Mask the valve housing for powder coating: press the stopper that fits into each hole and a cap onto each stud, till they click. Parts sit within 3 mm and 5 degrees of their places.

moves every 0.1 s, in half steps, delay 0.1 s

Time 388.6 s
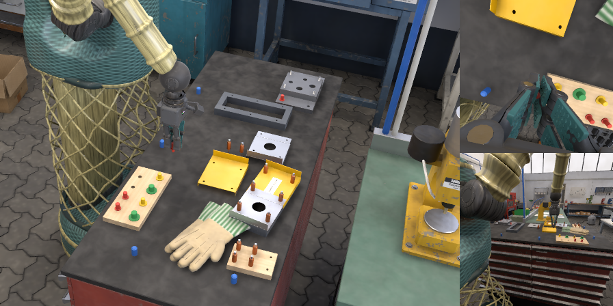C538 R478772604499600500468499405005e405619619

R585500570e576500527
R583500569e574502531
R583500569e573504530
R585500570e572506531
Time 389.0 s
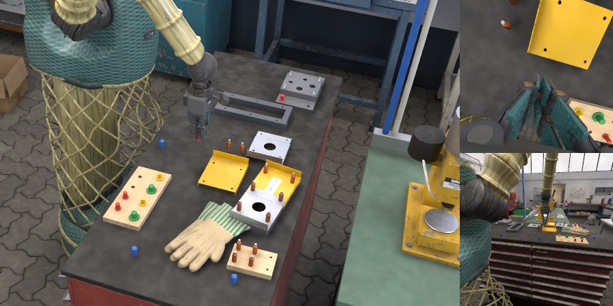C538 R498772621499600500468500405005e427619627

R586500568e571506533
R585500570e570510535
R583500569e565510535
R583500569e564512537
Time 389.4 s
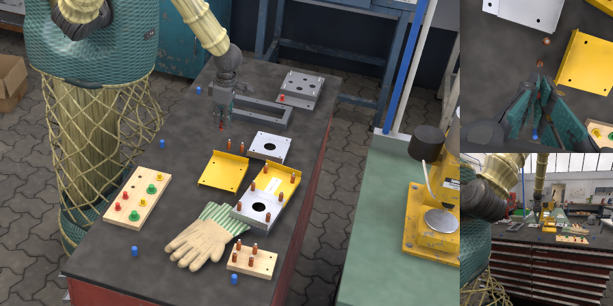C538 R514772634499600500468500405005e439620634

R583500569e563514538
R585500570499500497500e563516540
R583500569
R583498569
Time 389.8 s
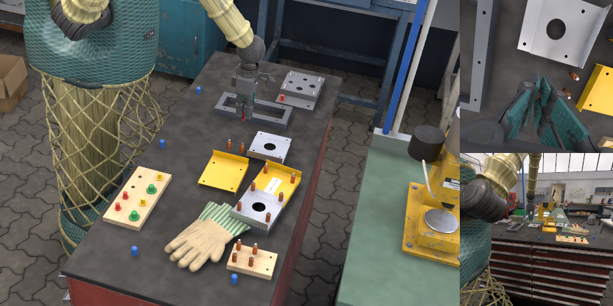C538 R534772651500600500468500405005e457624645

R583500569
R583500569
R583500569
R583498569e553530537
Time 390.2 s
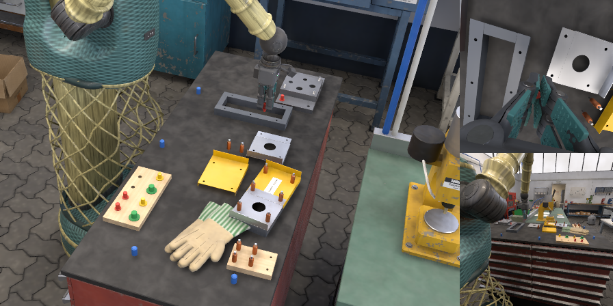C538 R552772666499600500468500405005e470629655

R581498568
R581500568
R581504568
R583506569
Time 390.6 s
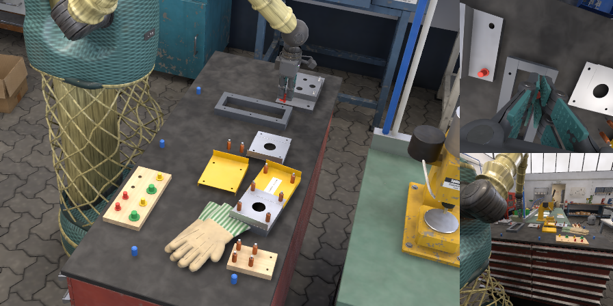C538 R570772681499600500468500405005e482637665

R580518567
R575530563e556558539
R560546550
R541554533
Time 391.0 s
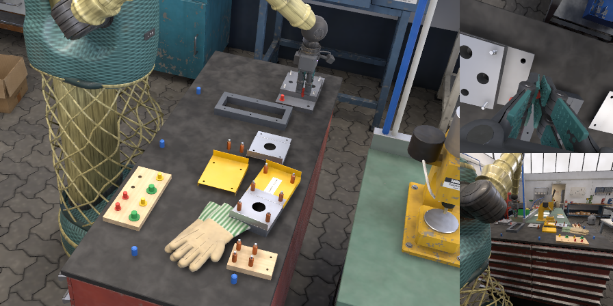C538 R587777696499600500468500405005e494649674

R521548516
R506534506
R500516500
hold
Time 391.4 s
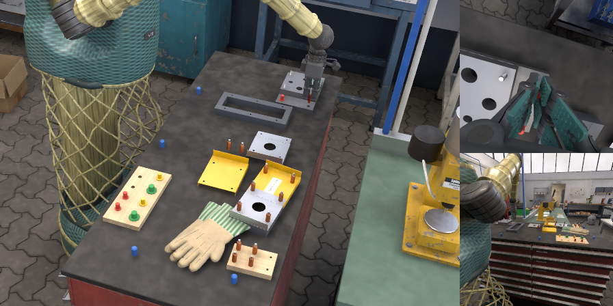C538 R591786699500600500468500405005e498654676

R500500500
hold
hold
hold
R498500499
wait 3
